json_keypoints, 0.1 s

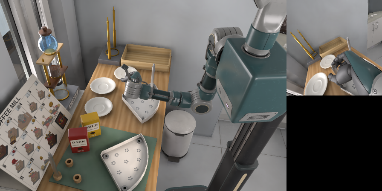R 401 -452 160, 51 -66 -55, -80 -61 0, 28, tips 15 25 124, 21 68 125, 4 69 125, -13 67 122, -28 69 109. Base. Camera 463 564 993, -12 -72 -69, -99 11 5
{"arm": {"points": [340.3, -372.0, 226.4, 420.2, -437.2, 160.4, 381.7, -466.5, 160.4], "thumb": [15.1, 24.9, 124.0], "index": [20.7, 68.0, 125.2], "middle": [4.1, 68.7, 125.0], "ring": [-12.8, 67.3, 121.8], "little": [-28.0, 69.0, 109.0]}, "base": [0.0, 0.0, 0.000]}

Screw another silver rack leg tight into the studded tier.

{"arm": {"points": [340.1, -372.5, 226.4, 417.5, -439.4, 160.3, 383.8, -465.0, 160.3], "thumb": [15.1, 28.0, 124.0], "index": [20.7, 64.9, 125.2], "middle": [4.1, 64.7, 125.0], "ring": [-12.8, 61.3, 121.8], "little": [-28.0, 64.0, 109.0]}, "base": [0.0, -0.1, 0.000]}
